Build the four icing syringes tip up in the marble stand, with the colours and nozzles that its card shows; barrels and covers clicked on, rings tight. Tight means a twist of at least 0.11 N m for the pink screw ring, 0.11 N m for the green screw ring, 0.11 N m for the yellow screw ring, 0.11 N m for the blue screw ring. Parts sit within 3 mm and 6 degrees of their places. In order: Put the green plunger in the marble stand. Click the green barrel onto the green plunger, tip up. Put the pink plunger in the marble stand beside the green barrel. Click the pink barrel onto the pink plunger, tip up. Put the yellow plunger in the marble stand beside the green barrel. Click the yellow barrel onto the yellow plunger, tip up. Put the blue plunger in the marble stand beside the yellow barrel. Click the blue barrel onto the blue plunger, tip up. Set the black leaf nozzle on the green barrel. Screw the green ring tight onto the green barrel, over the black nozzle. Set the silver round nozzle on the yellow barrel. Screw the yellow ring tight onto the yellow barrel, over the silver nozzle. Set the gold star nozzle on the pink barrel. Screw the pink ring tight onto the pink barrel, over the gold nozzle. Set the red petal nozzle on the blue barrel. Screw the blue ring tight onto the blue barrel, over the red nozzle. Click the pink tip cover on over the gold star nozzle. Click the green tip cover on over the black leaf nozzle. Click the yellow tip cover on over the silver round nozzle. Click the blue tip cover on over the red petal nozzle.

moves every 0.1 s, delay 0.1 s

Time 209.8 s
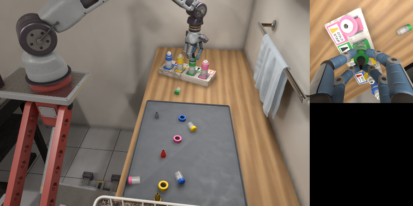C537 R550652554501600500423501436017t519483646i518516646m482504646r482495645e479541515

R499498500500483500500t500495500i500504500m500507500r500493500
R499498500500466500500t499492500i500508500m500511500r500487500
R499499499500453500500t499491500i500508500m500514500r500483500
R499500498500447500500t500496500i500504500r500488501
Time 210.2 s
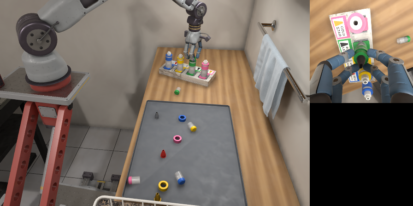C537 R550651554501600500448500415029t519476646i518522646m482513646r482487645e479541515

R499501497500445500500t500501501i500500501m500506501r500495501
R499500497500444500500t500504501i500498501
R500500498500444500500i500497500
R501500498501445500500t500503500i500498500
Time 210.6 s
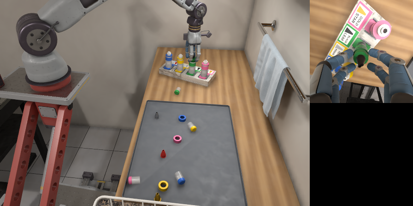C537 R549652553500600500524500403031t518476647i518523647m482521647r482478646e479540514

R502500498501451500500
R502500498500459499500
R501500499500476499500
R500500500500491500500
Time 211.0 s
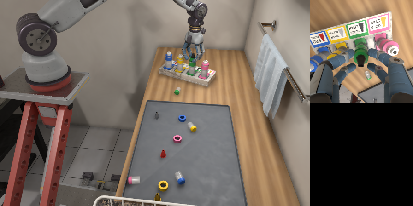C537 R550652552500600500578500438027t518478647i518522646m482521647r482479646e479540514

hold
hold
R500500501t500502500i500499500m500498500r500501500
R500500502499500500500t500506500i500495500m500494500r500504500
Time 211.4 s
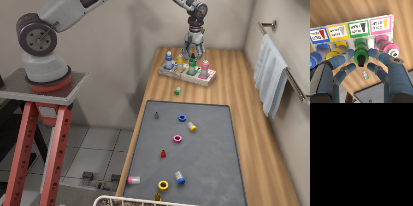C537 R550652552500600500580500440027t518478647i518522646m482521647r482479646e479540514

hold
Rt500506500i500495500m500494500r500504500
Rt500501500i500500499m500494500r500504500
R500501500i500501500m500494500r500504501
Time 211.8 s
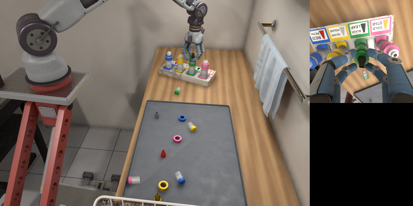C537 R550651553500600500580500440019t518483647i518519647m482515647r482483646e479541514

Rm500494499r500504500
R500501500m500494499r500505500
R500501500m500494500r500506500
Rr500505500
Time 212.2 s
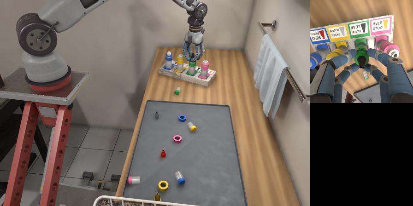C537 R550652553500600500580500440021t518483647i518520647m482509647r482488647e479541514

Rm500499500r500505500
Rr500506500
Rt500507497i500491497m500490495r500507496
Rt500513495i500483494m500482491r500514492
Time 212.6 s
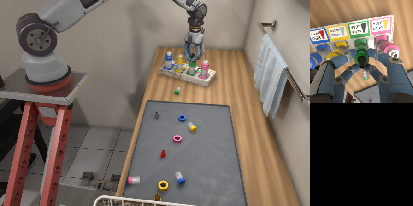C537 R550652553500600500580500440019t518484647i518519647m482507647r482494647e479541514

Rt500516493i500478491m500476488r500519489
R500500500t500511496i500486495m500484493r500512494
R500500500500502500500
R500501500500512500500
R499501501500524500500m500485492
R499501501500533500500
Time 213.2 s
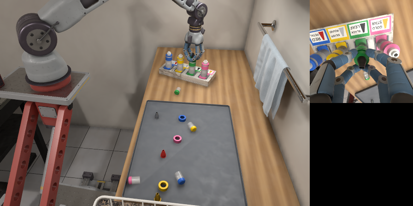C537 R550652553500600500576500435016t519485646i518517646m482505646r482494646e479541514

R499501501500537500500t499512495i500485494m500483491r500515492
R499501501500538500500t499510496i500487495m500485493r500513494
R499501501500538500500t499512495i500485494m500483491r500515492
R499501501500538500500t500513495i500483493m500481490r500517491
